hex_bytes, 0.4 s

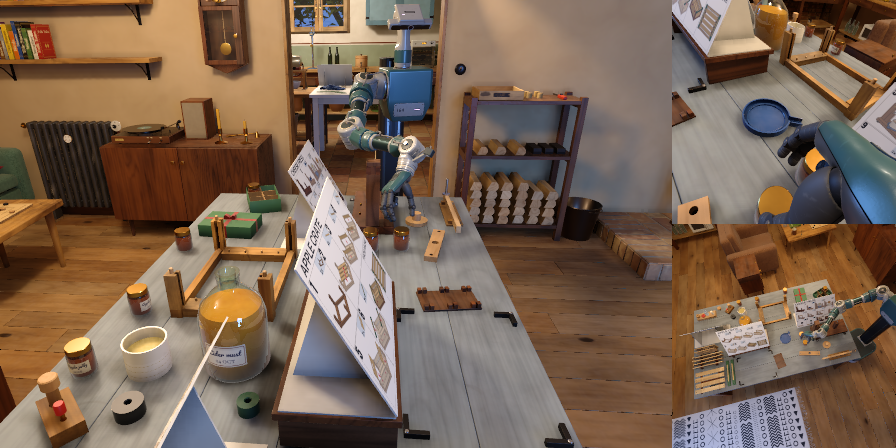R 198 534 1292, 20 91 -36, -87 0 -49, 60, tips 15 9 124, 24 85 125, 6 84 125, -10 40 66, -21 39 59. Base. Camera 656, -1 40 92, 100 1 0

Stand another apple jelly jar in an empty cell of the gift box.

7577CC8A18008008005E8800800800800800800800800800800800800800800800800800800
